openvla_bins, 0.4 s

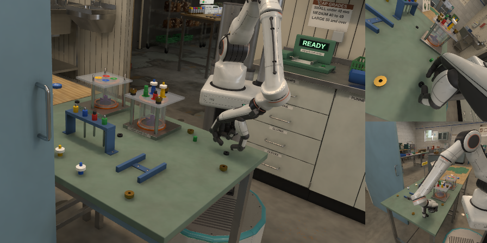R 167 99 1380, -10 92 38, -79 -31 52, 16, tips 24 40 154, 24 94 156, 9 62 105, -14 57 94, -30 55 84. Base. Camera 611, 11 -92 -37

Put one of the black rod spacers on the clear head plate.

125 135 130 128 128 128 31 128 128 128 128 128 128 128 128 128 128 128 128 128 128 128 128 128 128
